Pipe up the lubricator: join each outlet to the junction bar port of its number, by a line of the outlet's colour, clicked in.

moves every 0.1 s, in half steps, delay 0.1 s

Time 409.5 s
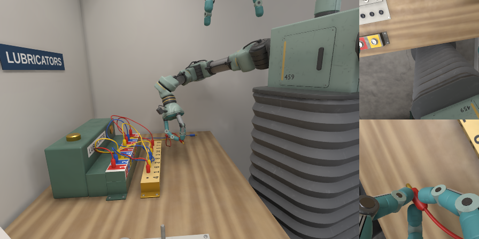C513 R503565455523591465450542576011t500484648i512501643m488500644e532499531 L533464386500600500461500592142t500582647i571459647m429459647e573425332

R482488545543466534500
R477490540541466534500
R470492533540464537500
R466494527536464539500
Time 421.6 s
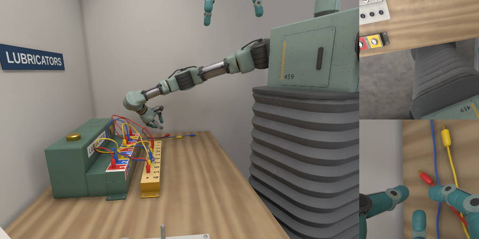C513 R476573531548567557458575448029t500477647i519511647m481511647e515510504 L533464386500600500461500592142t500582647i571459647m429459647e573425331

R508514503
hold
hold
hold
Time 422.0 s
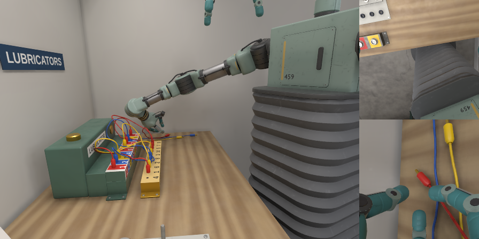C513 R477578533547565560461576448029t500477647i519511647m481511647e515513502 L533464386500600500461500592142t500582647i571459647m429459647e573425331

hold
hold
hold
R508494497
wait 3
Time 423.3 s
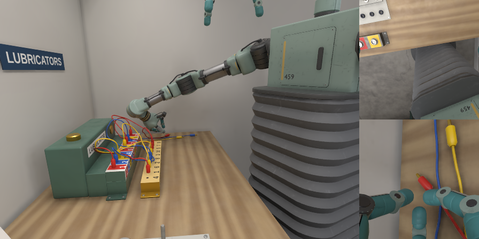C513 R480580536548564560460577450012t500484644i511506643m488507643e517514504 L533464386500600500461500592142t500582647i571459647m429459647e573425331

R526538525500504500500
R516532512
R511524505
R508512501i502501501
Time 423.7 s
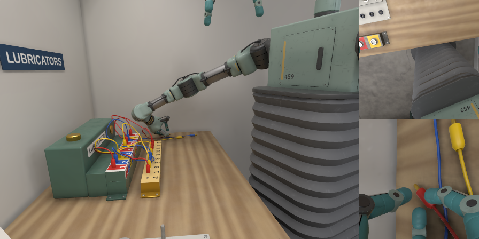C513 R484587541550564558458577451020t500481646i515509646m484509646e518517505 L533464386500600500461500592142t500582647i571459647m429459647e573425331

hold
hold
Ri502503501
Ri502504501m500502501
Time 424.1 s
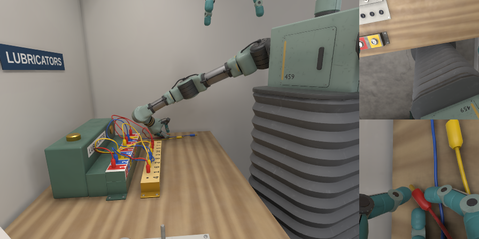C513 R484589541550564559458577451021t500480646i515507646m483508646e518519503 L533464386500600500461500592142t500582647i571459647m429459647e573425331

Rt500502500i490496500m500501501
Ri481491488
Ri481491488
Ri481492487m511496499
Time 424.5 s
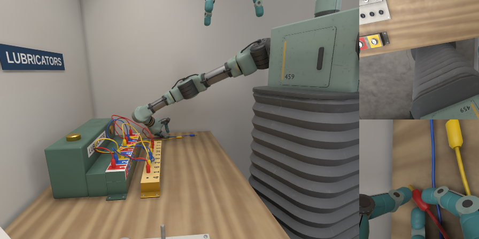C513 R484589541550564559458577451013t500482646i507501642m482507646e518519503 L533464386500600500461500592142t500582647i571459647m429459647e573425332

Ri481495486m519493492
Ri479499485
Ri478503484
Ri478503484
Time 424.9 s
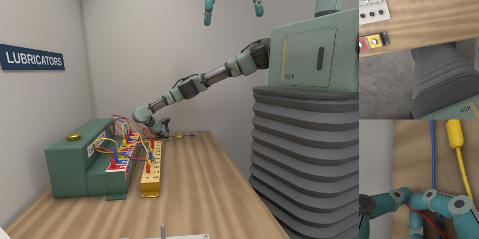C513 R484589541550564559458577452014t500481647i502494637m482506648e518519503 L533464386500600500461500592142t500582647i571459647m429459647e573425332

Ri480503483
Rt500501500i485501481
hold
Ri503495494m505497497
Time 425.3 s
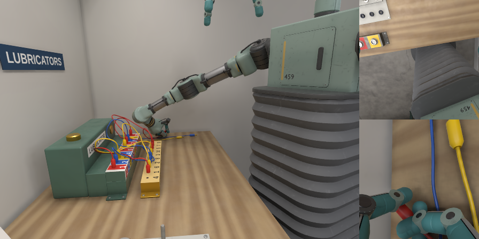C513 R484589541550564559458577451014t500482647i478494615m497502641e518519503 L533464386500600500461500592142t500582647i571459647m429459647e573425332

Rt500502499i507495497m506498497
Rt500504497i506496496
Rt500504497i503499494
Rt500503497i501500493m501499499
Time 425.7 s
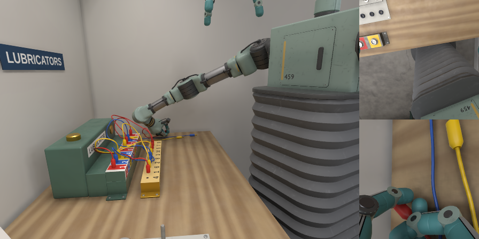C513 R484589541550564559458577451010t500485645i480489605m502500638e518519503 L533464386500600500461500592142t500582647i571459647m429459647e573425331

Rt500491502i505502508m491504507
Rt500456506i527515543m503497499
Rt500446503i537521544m480511508
Rt500464499
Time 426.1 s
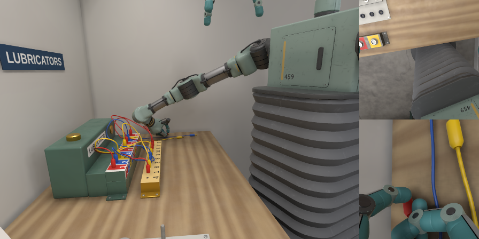C513 R484589541550564559458577451019t500460650i491494628m500501641e518519503 L533464386500600500461500592142t500582647i571459647m429459647e573425331

Rt500486497m483505504
Rt500497499
hold
Rt500501499
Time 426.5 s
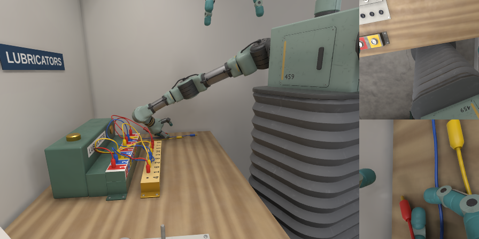C513 R484589541550564559458577452050t500435647i515507645m484508646e518519504 L533464386500600500461500592142t500582647i571459647m429459647e573425331

Rt500506499
Rt500511499
Rt500515500
Rt500514500
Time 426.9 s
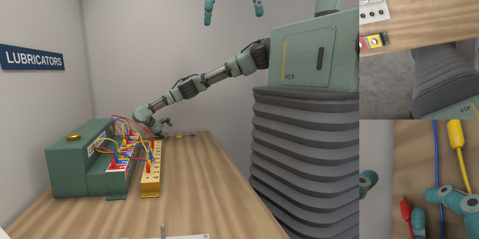C513 R484589541550564559458577451047t500441646i515507645m483508646e518519503 L533464386500600500461500592142t500582647i571459647m429459647e573425332

Rt500512500
Rt500512500
Rt500512500
Rt500512500
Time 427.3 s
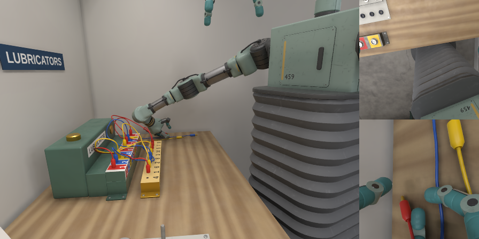C513 R484589541550564559458577451036t500458646i515507645m483508646e518519503 L533464386500600500461500592142t500582647i571459647m429459647e573425332

Rt500512500
Rt500512500
Rt500509497i489495495m512495495
Rt500519491i473486484m528485483
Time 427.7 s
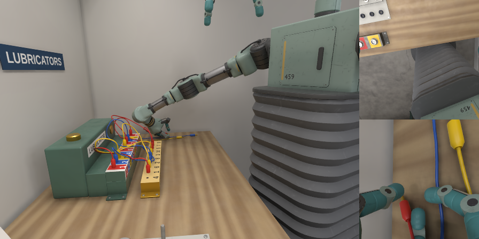C513 R484589541550564559458577451025t500473647i515507645m483508646e518519503 L533464386500600500461500592142t500582647i571459647m429459647e573425332

Rt500502501i506505502m496504502
Ri514509506
Ri513511506
Ri508506503m493505502
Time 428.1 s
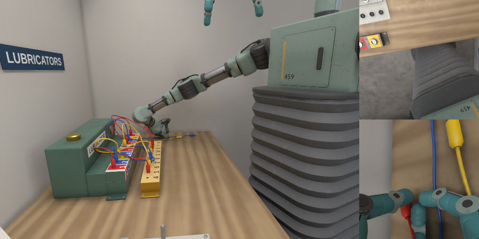C513 R484589541550564559459577451015t500481645i512506644m488506645e518519503 L533464386500600500461500592142t500582647i571459647m429459647e573425332

Rt500499500i507506502m494504501
Rm495504502
Ri506506503m495504502
Ri506506503m495505502
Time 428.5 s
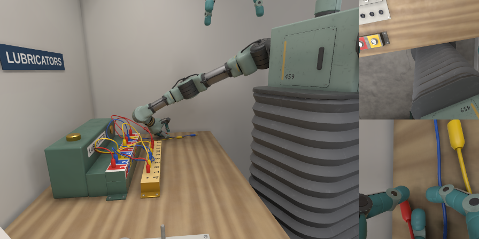C513 R485589541550564559458577452024t500478647i517508645m483509645e518519503 L533464386500600500461500592142t500582647i571459647m429459647e573425332

Ri506507503
Rm495505502
R506498497i506507503m495506502
R503480495
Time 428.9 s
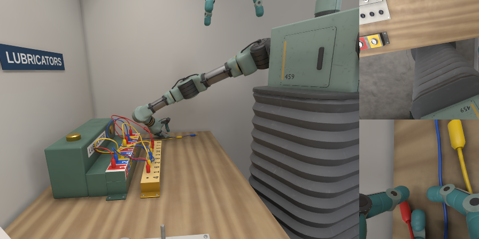C513 R484588541550564559458577452026t500478647i518509646m481509646e518519503 L533464386500600500461500592142t500582647i571459647m429459647e573425332

R501460492i507508503
R484444474m497505502
R470438458502502500500i501501500m502499500
R458450445i496496498m503496499
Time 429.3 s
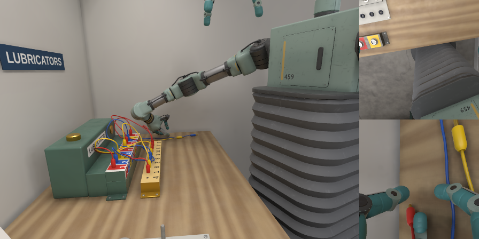C513 R482582539550564558458577451036t500478647i524516649m477515648e517515505 L533464387500600500461500592142t500582647i571459647m429459647e573425332

R460464447i495495498
R474480463m502497499
hold
R505494495500500502500
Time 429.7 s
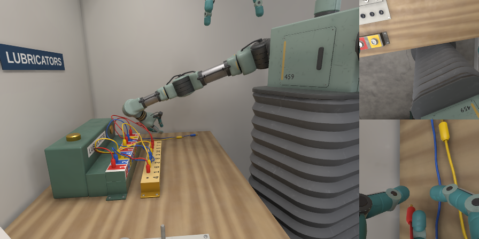C513 R475578532551563558458577452029t500478647i519512647m480511647e511515491 L533464386500600500461500592142t500582647i571459647m429459647e573425331

hold
R510494503
hold
hold
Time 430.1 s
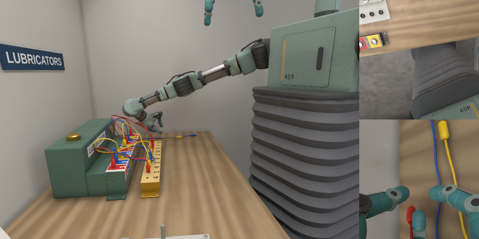C513 R475578532550564558458577452029t500478647i519512647m480511647e512515493 L533464387500600500461500592142t500582647i571459647m429459647e573424332

hold
hold
hold
hold
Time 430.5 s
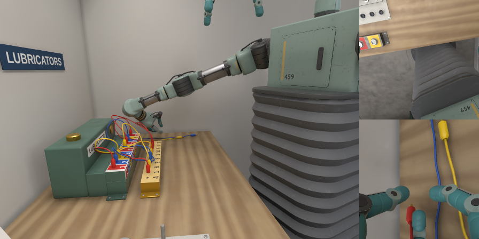C513 R475578532550564558458577452029t500478647i519512647m480511647e512515493 L533464386500600500461500592142t500582647i571459647m429459647e573425331

R506488501493500505500t500493500i506503500m495503500
R502482502487500510500t500486500i512506500m488507500
R499474506478500517500i511506500
R499472504473500522500m493504500
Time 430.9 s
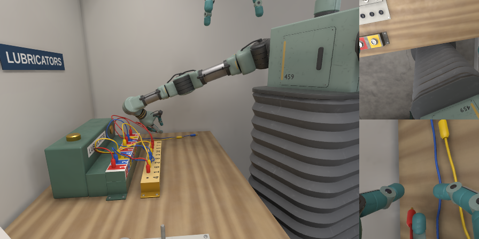C513 R475577533548568556455573449046t500468647i526515647m474515647e513513497 L533464386500600500461500592142t500582647i571459647m429459647e573425332

R499470506469500525500
R501470504469500527500
R501472506469502525500
R503472504469502525500
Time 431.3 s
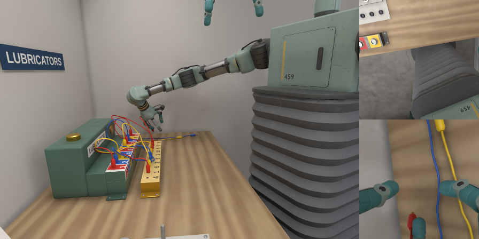C513 R473573533537582543446557438055t500464647i531518647m469518647e519507513 L533464386500600500461500592142t500582647i571459647m429459647e573425331

R501474504469500525500
R503474504469500527500
R503474506468500527500
R503472506468500527500
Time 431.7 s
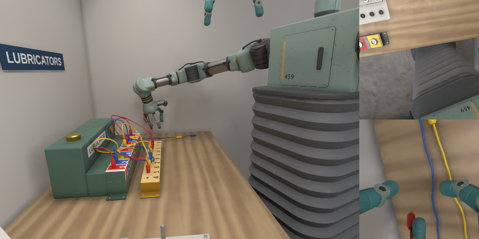C513 R473570534524593528439536430055t500464647i531518647m469518647e527502525 L533464386500600500461500592142t500582647i571459647m429459647e573425331

R503472506467500525500
R503470506469500525500
R505468505471500524500
R503464504473500522500
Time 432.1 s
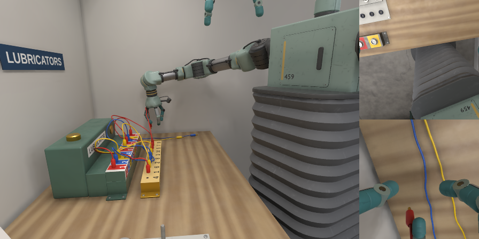C513 R472565535507599508435511425055t500464647i531518647m469518647e538495536 L533464386500600500461500592142t500582647i571459647m429459647e573425331

R503462504482500515500
R502460502
R502460502
R502462502
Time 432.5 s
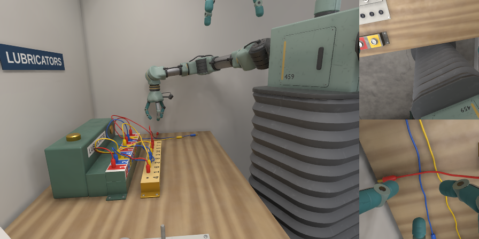C513 R472560535500600500434500425055t500464647i531518647m469518647e542492540 L533464386500600500461500592142t500582647i571459647m429459647e573425331

R502474502
hold
R504494499
hold
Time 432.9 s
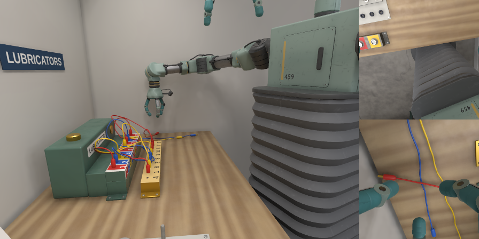C513 R472556535500600500434501425055t500464647i531518647m469518647e542491540 L533464386500600500461500592142t500582647i571459647m429459647e573425331

hold
hold
hold
R502498498
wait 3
R490512501t500504500i496498500m504498500
R478528503504498497500t500512500i489494500m511494500
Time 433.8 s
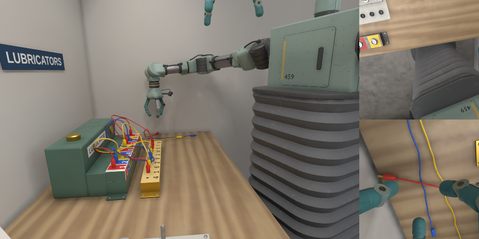C513 R472557535501600500434501425055t500464647i531518647m469518647e542491540 L533464386500600500461500592142t500582647i571459647m429459647e573425331

R472538504513492490500t500512500i489494500m511494500
R474536502524484482500t500504499i495497498m505497498e432532437
R478532501535478475500t500514494i481489491m519489491e424534422
R482528501544474471500t500505499i494496498m507496498
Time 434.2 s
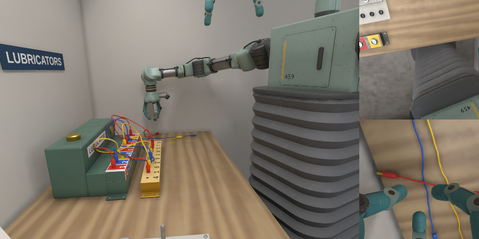C513 R468562536505600506437508423033t500475646i521512647m479512647e535496534 L533464386500600500461500592142t500582647i571459647m429459647e573425331

R486526500548472471500t500515494i482490491m518489491
R490526501551472472500t500495503i507504504m493504504
R492528503551472476500t500494503
R495528505551474478500
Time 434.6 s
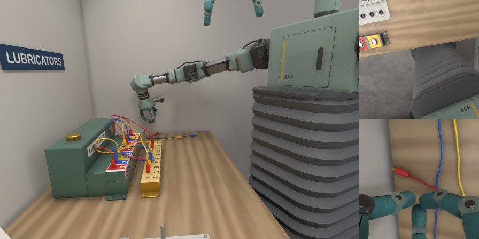C513 R465568538521591536456542420012t500483644i511506643m489506643e522503518 L533464386500600500461500592142t500582647i571459647m429459647e574425331

R499528506546474481500
R503528510540478484500i502501501
R508528513531484489500
R510530515521490495500
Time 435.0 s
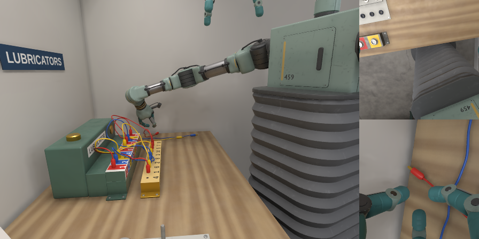C513 R464572540524577559472563428027t500478646i518511646m482510646e518507511 L533464386500600500461500592142t500582647i571459647m429459647e574425332

R510520511
hold
hold
hold
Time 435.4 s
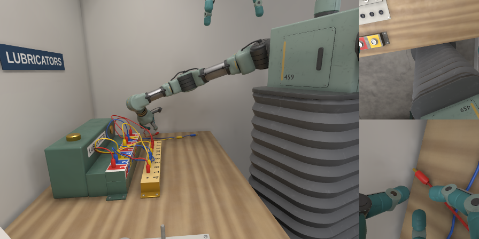C513 R464577542523571567477571433027t500478646i519511647m482511646e518511508 L533464386500600500461500592142t500582647i571459647m429459647e574425332

hold
hold
hold
R506494499
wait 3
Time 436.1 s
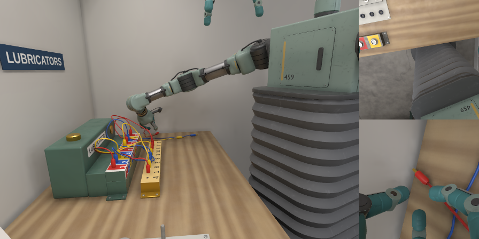C513 R464577542523571567477571433027t500478646i519511647m482511646e518511509 L533464386500600500461500592142t500582647i571459647m429459647e573425332

R510504513t500502500i498499500m502499500
R516512528t500507497i491495496m508495496
R523526545t500502500i498499500m501499500
R524534551500502500500t500507497i490494495m509495496
R522542543t500498502i503502502m497502502
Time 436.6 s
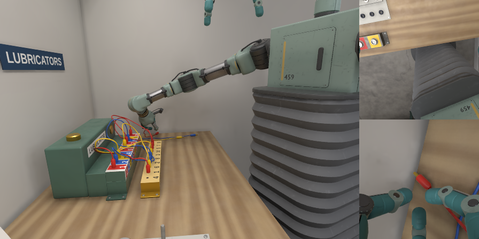C513 R466579546523571567477571433017t500483645i514508645m486508644e519512510 L533464386500600500461500592142t500582647i571459647m429459647e573425332

R516542530
R512536514
R509526507
R506514501
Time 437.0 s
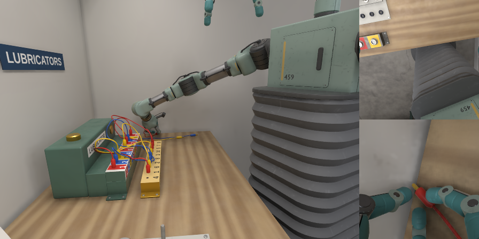C513 R469587553524571566476571433021t500481647i516509646m484509646e519516508 L533464386500600500461500592142t500582647i571459647m429459647e573425332

hold
hold
Rm499502501
hold
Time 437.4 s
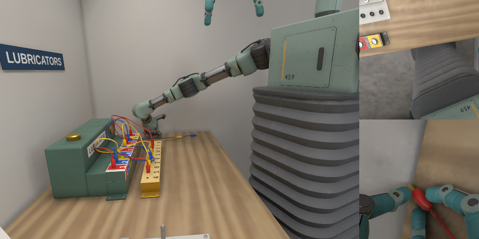C513 R469589553524571567476571433021t500481647i516508646m484508646e519517506 L533464386500600500461500592142t500582647i571459647m429459647e573425332

Rt500502500i491496501m510496501
Ri483491491m516492493
Ri485493492m514493493
Ri487497493m511498494
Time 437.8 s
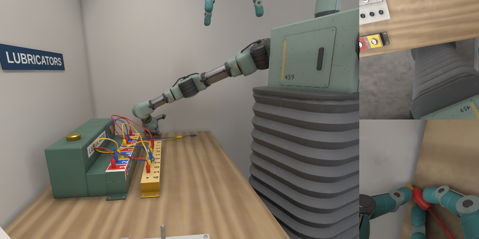C513 R469589553524571567476571433013t500482647i512503645m488504646e519518506 L533464386500600500461500592142t500582647i571459647m429459647e573425332

Ri489502496m511501495
Ri490503496m511500495
hold
hold
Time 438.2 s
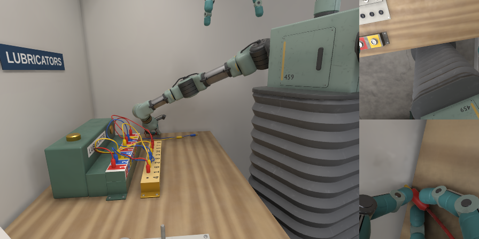C513 R469589553524571567476571433013t500483647i511503645m487505646e519518506 L533464386500600500461500592142t500582647i571459647m429459647e574425332

hold
hold
Ri481492488m518492488
Ri481492487m519491488
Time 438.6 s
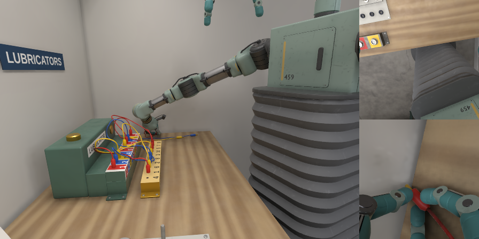C513 R469589553524571567476571433013t500483647i512503644m487505646e519518506 L533464386500600500461500592142t500582647i571459647m429459647e573425332

Ri481494488m518492489
Ri483498490m518495490
Rt500502499i483499492
Rt500503498
